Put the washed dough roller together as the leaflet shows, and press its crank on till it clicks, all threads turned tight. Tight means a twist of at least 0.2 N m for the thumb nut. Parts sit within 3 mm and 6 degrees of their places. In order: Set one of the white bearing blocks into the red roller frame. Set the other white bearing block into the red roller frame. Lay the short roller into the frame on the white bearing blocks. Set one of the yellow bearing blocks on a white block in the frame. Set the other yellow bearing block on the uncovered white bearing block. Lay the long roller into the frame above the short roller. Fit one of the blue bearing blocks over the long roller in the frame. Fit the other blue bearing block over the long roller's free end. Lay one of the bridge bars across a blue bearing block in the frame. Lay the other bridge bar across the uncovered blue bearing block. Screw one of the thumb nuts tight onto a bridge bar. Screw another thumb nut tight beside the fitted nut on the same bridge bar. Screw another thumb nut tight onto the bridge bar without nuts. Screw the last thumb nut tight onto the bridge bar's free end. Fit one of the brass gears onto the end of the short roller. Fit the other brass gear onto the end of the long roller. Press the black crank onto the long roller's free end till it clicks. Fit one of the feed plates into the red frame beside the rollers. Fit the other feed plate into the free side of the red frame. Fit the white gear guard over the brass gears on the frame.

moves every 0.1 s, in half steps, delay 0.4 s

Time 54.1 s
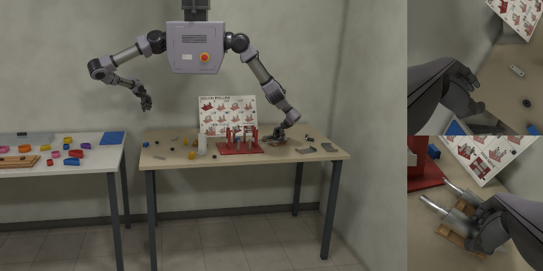C520 R630698776500600500454500589036t515520625i523572626m505572626r487572622l467571609e602604704 L408648788500600501455501410031t515476624i523430625m505430625r487430621l467429609e362569700

R500490500i498475492m500486496
R500478500t505541483i498476492m500487496
R502464500t504537485i498478493m500488496r500494499
R502450502t503533489i498481495m500490497r500495499
R502444502t502528491i499483495m500491497r500496499
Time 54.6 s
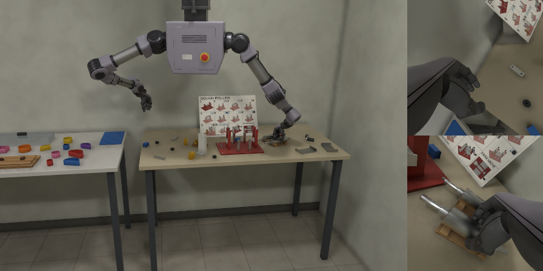C520 R629698776500600500453500589033t515522624i523570625m505571625r487571622l468567609e602604703 L408648788500600501455501410031t515476624i523430625m505430625r487430621l467429609e362569700

R502460502t502525493i499485497m500492498
Rt501522494i499486497m500493498
Rt501521494i499487497r500497499
Rt500520495i499488497m500494498
Rt500521495
